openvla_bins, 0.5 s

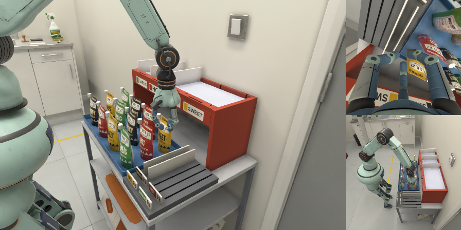R -21 40 797, -1 90 45, -58 -37 73, 20, tips 0 -19 146, 16 9 147, -15 9 146. Base. Camera 571, 2 -90 -44

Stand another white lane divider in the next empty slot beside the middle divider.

117 200 110 127 128 131 38 128 128 128 128 128 128 128 128 128 128 128 128
